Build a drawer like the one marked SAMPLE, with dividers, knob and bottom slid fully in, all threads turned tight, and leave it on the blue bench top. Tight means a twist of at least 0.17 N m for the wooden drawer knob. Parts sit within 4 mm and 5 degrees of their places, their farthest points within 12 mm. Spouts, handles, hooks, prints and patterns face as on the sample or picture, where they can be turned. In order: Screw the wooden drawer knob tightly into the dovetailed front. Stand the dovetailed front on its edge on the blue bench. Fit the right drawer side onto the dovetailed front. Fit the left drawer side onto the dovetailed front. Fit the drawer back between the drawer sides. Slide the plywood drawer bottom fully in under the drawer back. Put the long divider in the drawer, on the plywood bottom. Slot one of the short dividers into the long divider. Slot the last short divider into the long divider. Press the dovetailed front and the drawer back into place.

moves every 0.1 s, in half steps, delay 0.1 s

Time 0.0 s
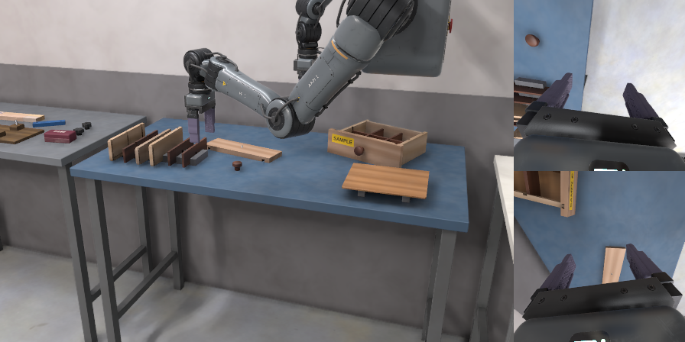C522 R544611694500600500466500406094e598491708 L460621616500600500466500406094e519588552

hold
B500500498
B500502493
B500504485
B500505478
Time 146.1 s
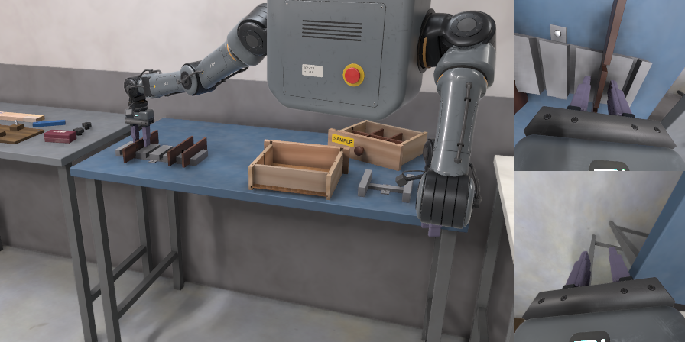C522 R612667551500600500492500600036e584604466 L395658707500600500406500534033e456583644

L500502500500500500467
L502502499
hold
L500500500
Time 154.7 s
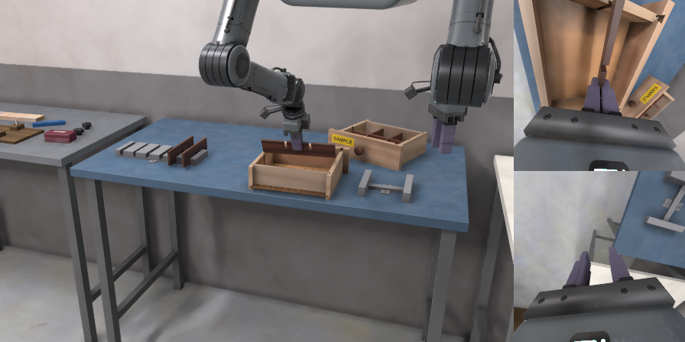C522 R612610551500600500492500600036e585547466 L533638638515592536528461588007e481556545

L501508497
L500508500
L498506501
L496504501
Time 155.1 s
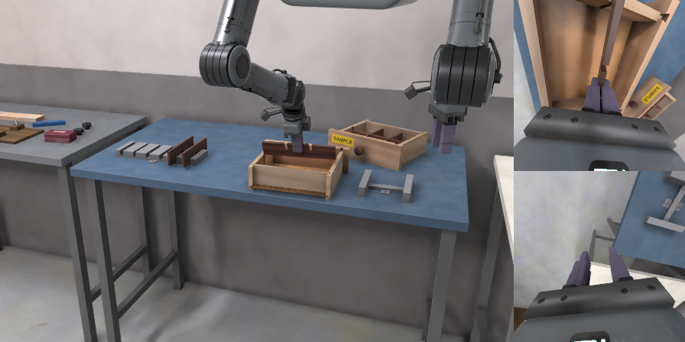C522 R612610551500600500492500600036e585547466 L533640638515592536529461588007e482556546

L494502502
L496500501503502501500
L498502501501502504500
L500504500502500506500e504502501
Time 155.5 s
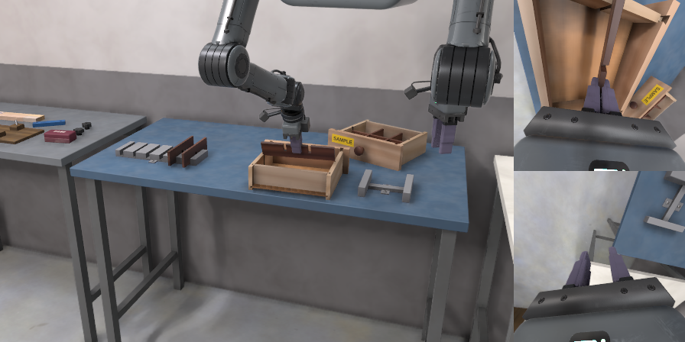C522 R612610551500600500492500600036e585547466 L532640638515592536530461587007e481556546

L499504498
L497504497
L496506495499500503500
L498506492495500504500
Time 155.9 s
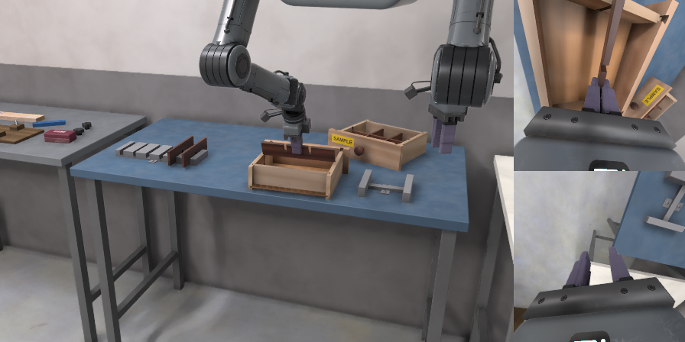C522 R612610551500600501492500600036e585547466 L532641638513592537530460587007e482556546

L499508496483500506500
L500510500471500509500
L502510506466500513500
L502512506466500513500
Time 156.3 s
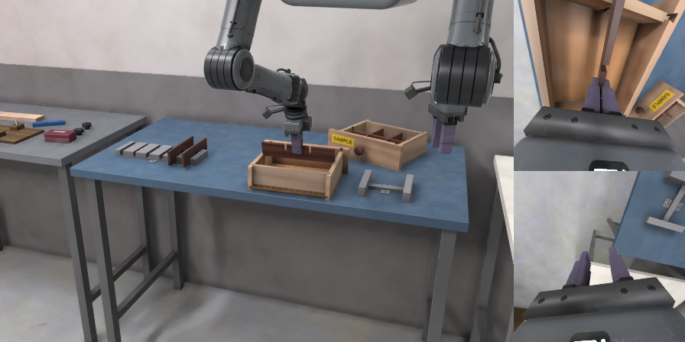C522 R612610551500600501492499600036e585547466 L533641638507598520532478592007e486561552

L502518508468500512500
L502526506471498509500
L501542504483498506500
L503556501
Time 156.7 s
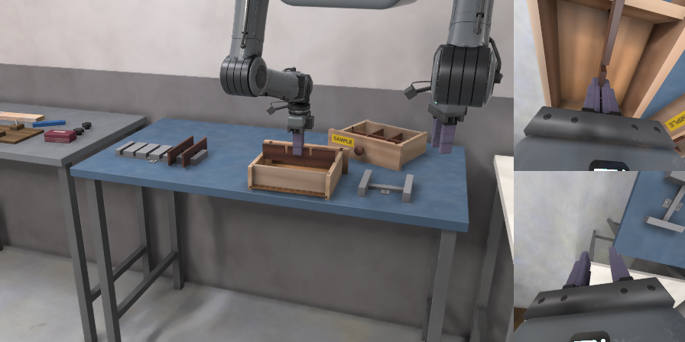C522 R612610551500600501492499600036e585547466 L533646640500600500533500594007e493566562

L502560499
L502556499500500500500
L502538499
L502520499
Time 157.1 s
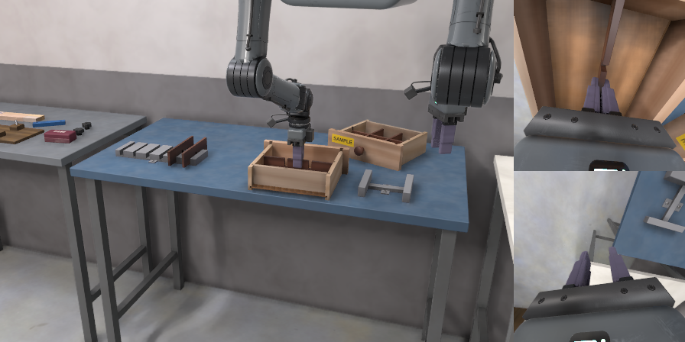C522 R612610551500600500492500600036e585547466 L533655640500600500533500594007e496567564

hold
hold
hold
L502506499500500500519
hold
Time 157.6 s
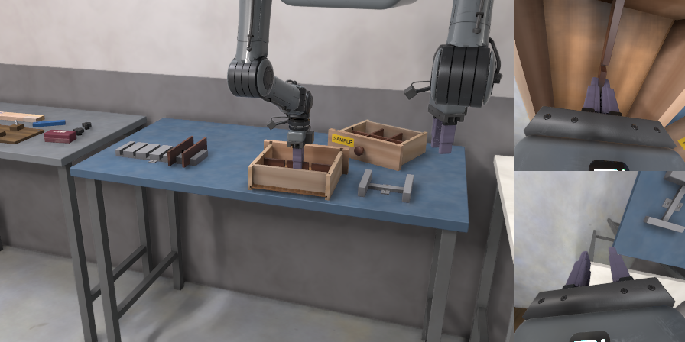C522 R612610551500600500492500600036e585547466 L533656640501600500533500594007e496567564

hold
hold
hold
hold
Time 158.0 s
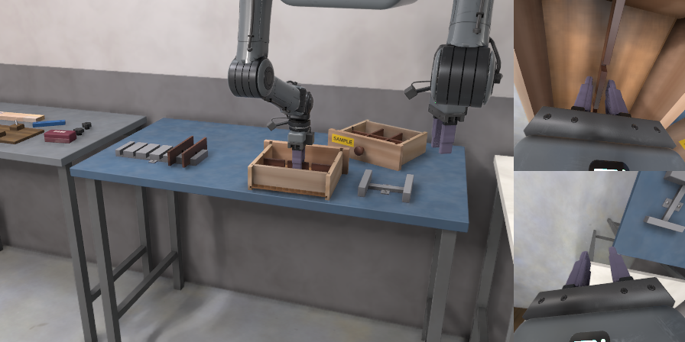C522 R612610551500600500492500600036e585547466 L533657640500600500533500594026e496567565

L500494500
L500486500500498500500
L498472501500496500500
L498454501500492500500
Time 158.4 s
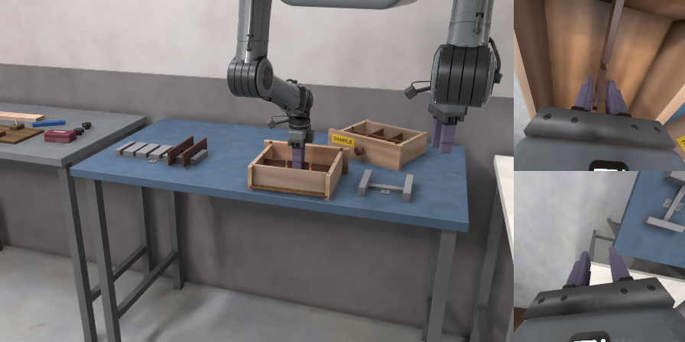C522 R612610551500600500492500600036e585547466 L533653640500600500531500595026e495567564

L497444511501488502500
L497446528500482500500
L493456549500476500507
L489472564500470500500
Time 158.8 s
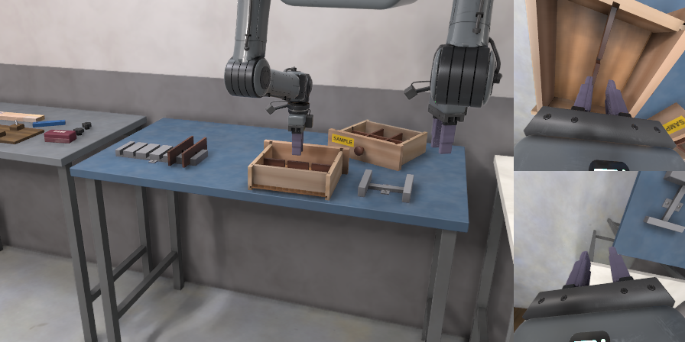C522 R612610551500600500492500600036e585547466 L532642646500600500518500598026e495567565

L483484579500468500500
L481492586500466500500
L478496589500464500500
L476498588500464500500
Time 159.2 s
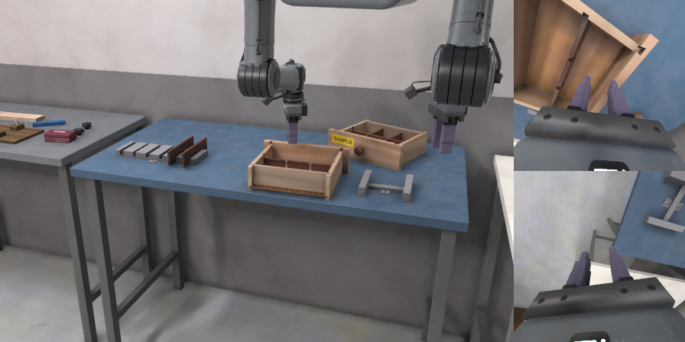C522 R612610551500600501492499600036e585547466 L528640664500600500491500600033e503570579

L473498586500464500500
L471500587501464502500
L471502585501464502500
L468504584500464500500
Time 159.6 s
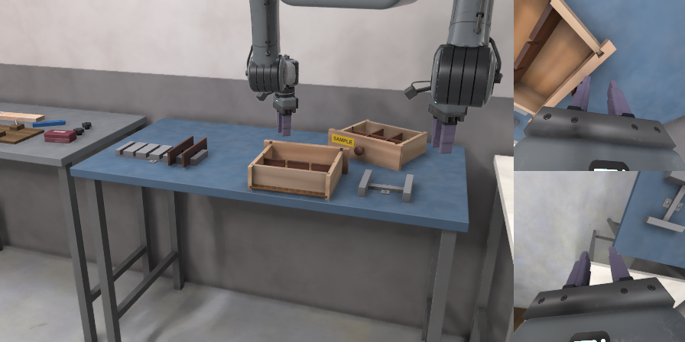C522 R612610551500600501492499600036e585547466 L522640684500600500464500593033e508570596

L468506577500468500500
L472506570501472502500e517484572
L477504554501476502500
L486502536502484499500
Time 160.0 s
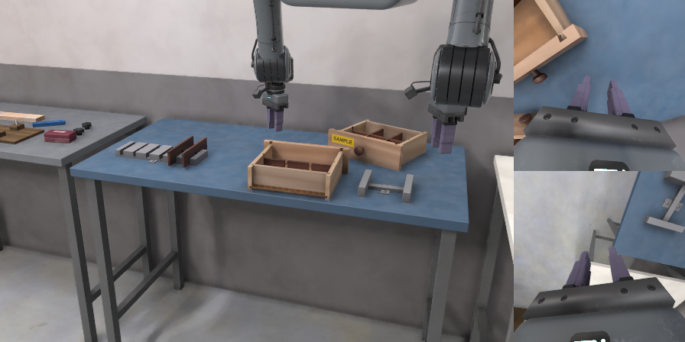C522 R612610551500600501492499600036e585548466 L516641699500600500444500583033e512566612

L491502518502492499500
L496502506
hold
L500500500
hold
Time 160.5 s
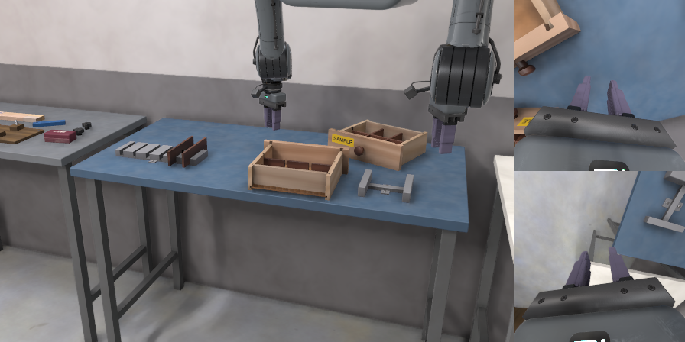C522 R612610551500600500492500600036e585548466 L515641702500600500441500581033e512566614

B501500503
B504500513
B508500526
B513499539
B517499550
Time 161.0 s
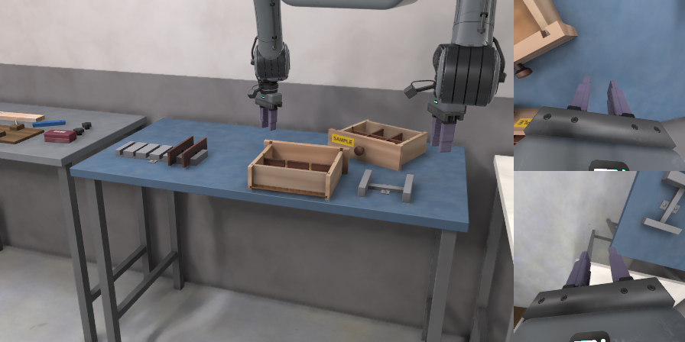C522 R613610556500600500486500599036e592548471 L507641701500600501437500577033e509566614

B520500559
B521500566
B523500571
B524500572
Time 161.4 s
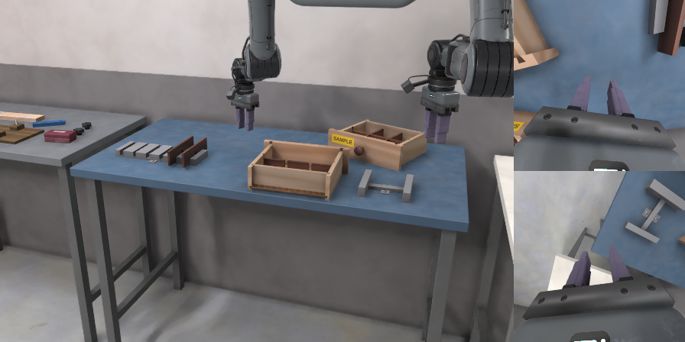C522 R614610576500600501468500595036e611548490 L483641698500600501423500564033e501566613

B523500571
B522500567
B520500561
B517500553
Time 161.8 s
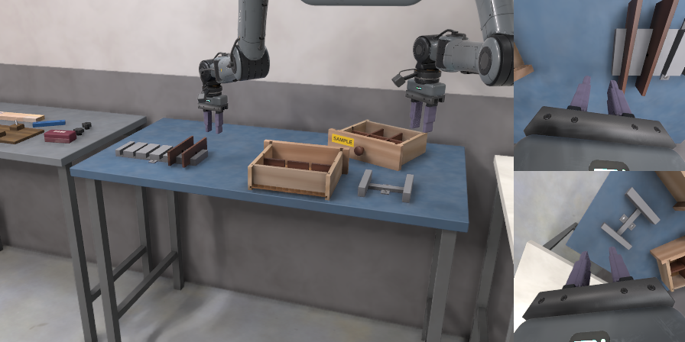C522 R611610598500600500448500585036e626548512 L457641689500600501411500546033e493566609

B514500543
B510499530
B506499517
hold
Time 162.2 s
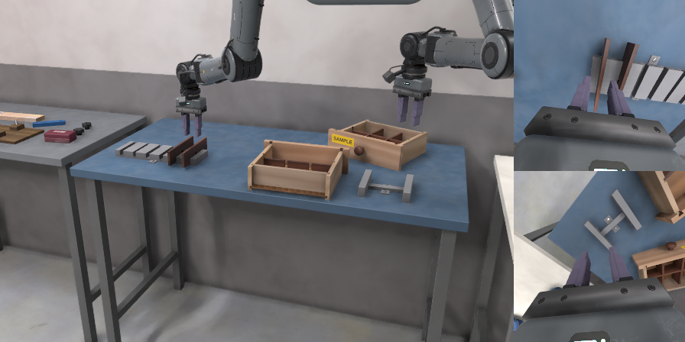C522 R608610610500600500438500579036e632548524 L443641682500600501406500535033e489566607

hold
hold
hold
hold
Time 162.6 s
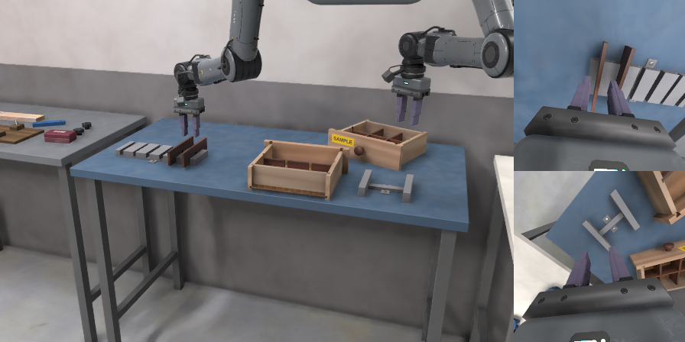C522 R608610610500600501438500579036e632548524 L443641681500600501406500535033e489566607

L500508500
L500520500
L499534498
L497546499
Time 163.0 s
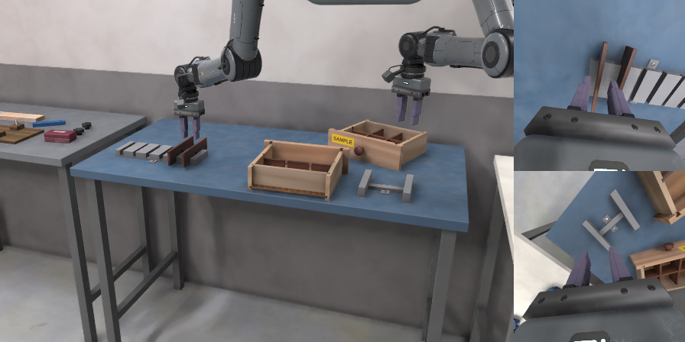C522 R608610610500600501438500578036e632548524 L443646681500600500406500535033e489565609

L499552498
L499550498
L499540498
L500526500
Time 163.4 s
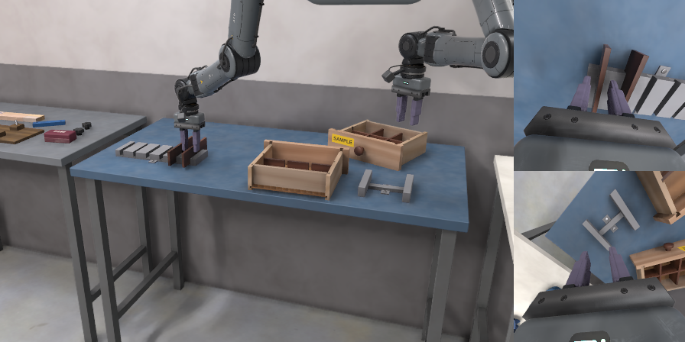C522 R608610610500600501438500578036e632548524 L443656681500600500406500535033e488563613

L500512500
hold
hold
L500500500500500500467
hold
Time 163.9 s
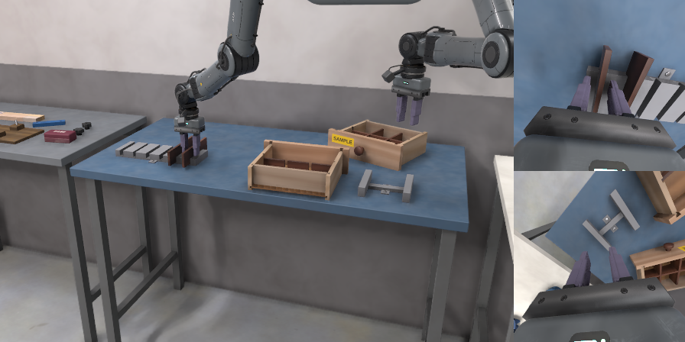C522 R608610610500600501438500578036e632548524 L443658681500600500406500535033e487563613

hold
hold
hold
hold
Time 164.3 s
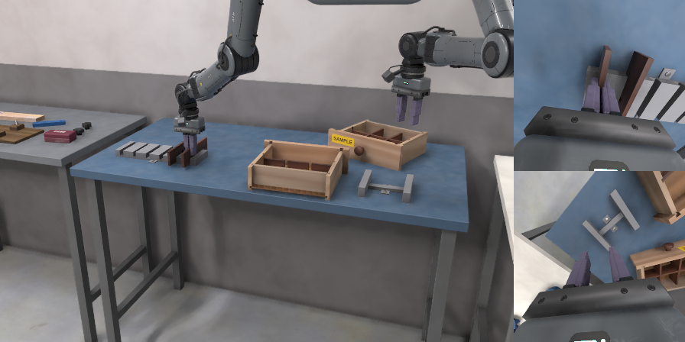C522 R608610610500600501438500578036e632548524 L443658681500600500406500535007e487563613

hold
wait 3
L500490500
L500476500
L500460500
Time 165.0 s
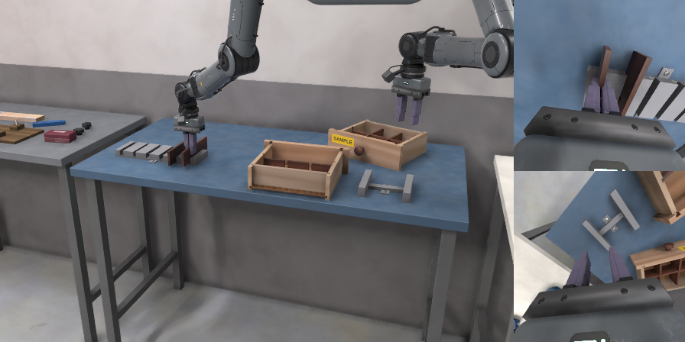C522 R608610610500600501438500578036e632548524 L443655681500600501406500535007e488564612

L502444499
L505432496497500499500
L514432491
L532442481497498499500
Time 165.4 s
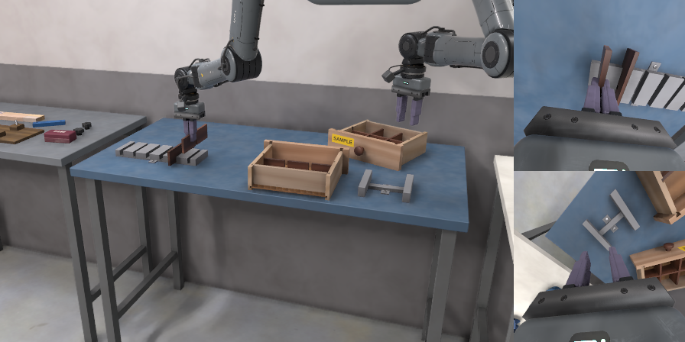C522 R608610610500600501438500578036e632548524 L444641680500600500406500535007e490566606

L553460468
L573478458496500499500
L585490451495500497500
L591494450495500497500
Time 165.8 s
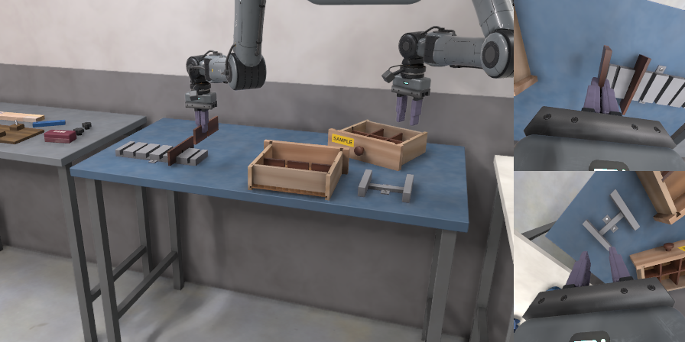C522 R608610610500600500438500578036e632548524 L459635671501600497406502534007e494570592

L592496447495500497500
L590498448
L591498450
L593496449497500499500
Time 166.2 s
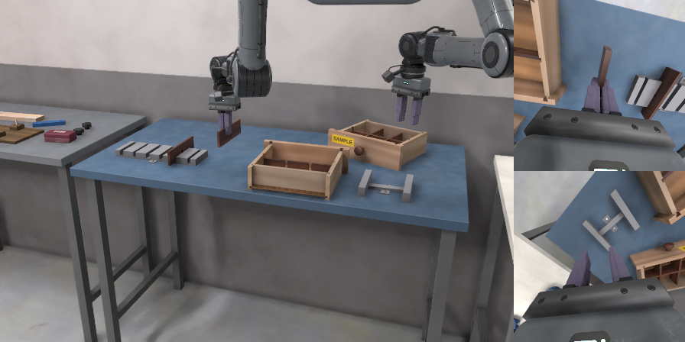C522 R608610610500600500438500578036e632548524 L480634660501600495406503534007e497570576

L591498450
L592498452e492494454
L592498452502498499500e487494460
L592498452e482494464
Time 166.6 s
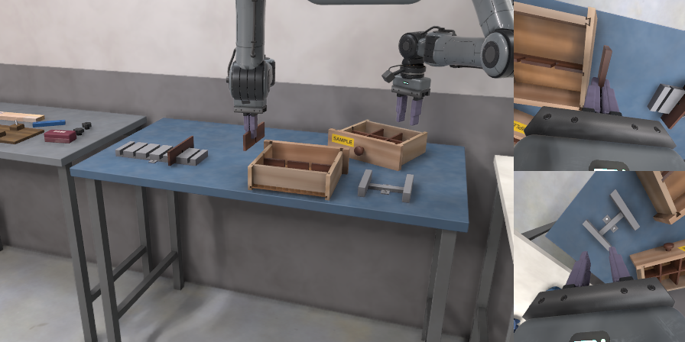C522 R608610610500600500438500578036e632548524 L501633648502600495406503533007e494569565

L592500452e478494471
L592500452502500499500e477494480
L592500453504500501500e476494491
L590502454e475496502
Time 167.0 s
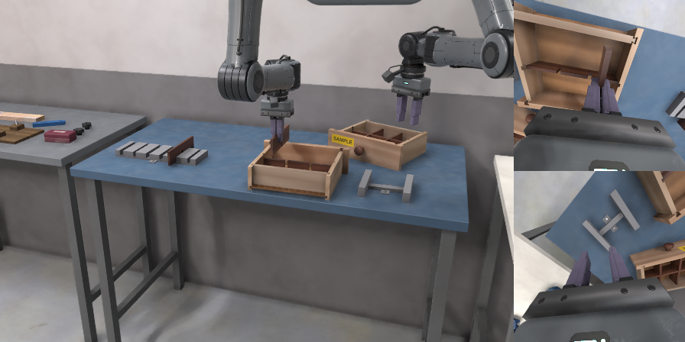C522 R608610610500600500438500578036e632548524 L521633637501600497406502533007e488568561

L583504458504500501500e482500510
L567506468e494502513
L551508475502500499500
L529510486
